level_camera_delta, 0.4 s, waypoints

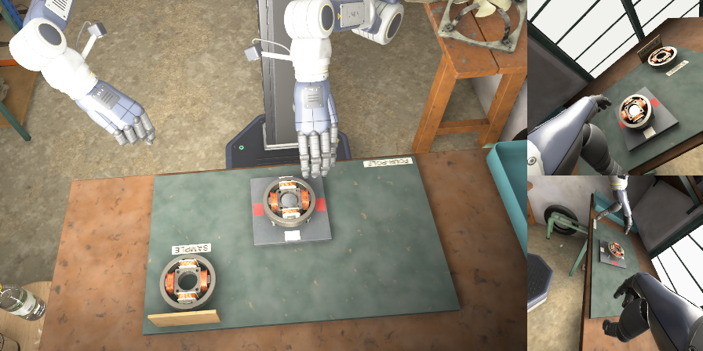R -288 686 526, 1 100 0, 90 0 -44, 27, tips 15 18 124, 14 76 125, 6 44 74, -10 40 66, -22 40 59. L 49 696 498, 0 100 -2, -7 2 100, 96, tips 15 25 115, 21 -119 116, 4 -120 117, -13 -121 113, -28 -114 95. Camera 1644, -4 85 52, 100 4 0

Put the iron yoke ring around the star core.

R500500499500500500499t500500500i500500500m500500500r500500500l500500500 L510484520501500499500t500500499i500499500m500499500r500500500l499498498
